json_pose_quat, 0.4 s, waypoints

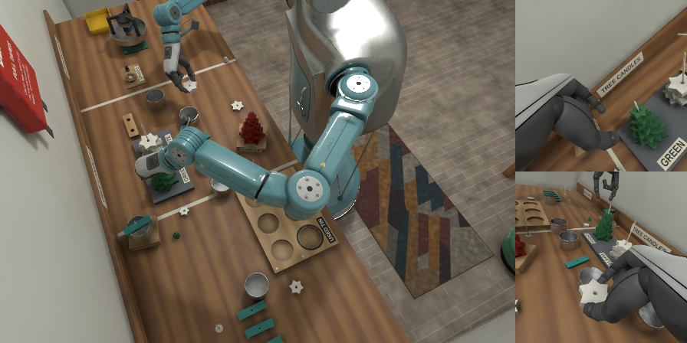R 500 -105 105, -36 28 -89, 62 79 -1, 21, tips 15 21 124, 15 71 125, 7 44 63. L 625 245 162, 0 -23 -97, -100 3 -1, 23, tips 16 -21 124, 16 -73 126, 6 -43 74. Base. Camera 474 770 1017, -11 -47 -87, -97 24 0
{"right": {"position": [0.500, -0.105, 0.105], "rotation": [0.224, -0.319, -0.918, -0.075], "gripper": 0.021, "thumb": [0.015, 0.021, 0.124], "index": [0.015, 0.071, 0.125], "middle": [0.007, 0.044, 0.063]}, "left": {"position": [0.625, 0.245, 0.162], "rotation": [0.079, 0.693, -0.712, 0.082], "gripper": 0.023, "thumb": [0.016, -0.021, 0.124], "index": [0.016, -0.073, 0.126], "middle": [0.006, -0.043, 0.074]}, "base": [0.000, 0.000, 0.000]}

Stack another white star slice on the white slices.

{"right": {"position": [0.575, -0.051, 0.142], "rotation": [0.208, -0.458, -0.857, -0.109], "gripper": 0.006, "thumb": [0.016, 0.031, 0.123], "index": [0.016, 0.061, 0.124], "middle": [0.007, 0.045, 0.063]}, "left": {"position": [0.613, 0.295, 0.135], "rotation": [0.069, 0.788, -0.604, 0.095], "index": [0.015, -0.073, 0.126]}}
